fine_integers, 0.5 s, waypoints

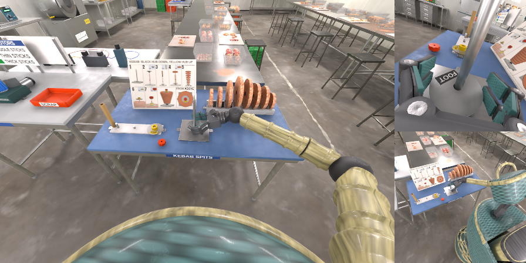R 710 94 752, -9 95 -29, 100 9 -2, 95. Base. Head 6 47. Camera 129 8 1317, 68 7 -73, 11 -99 0
70961,9367,75187,-13489,-14594,-9824,9528,0,0,0,1082,8167

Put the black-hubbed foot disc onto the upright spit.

70973,9428,75138,-13687,-14449,-9933,10687,-4,0,-4,1091,8167
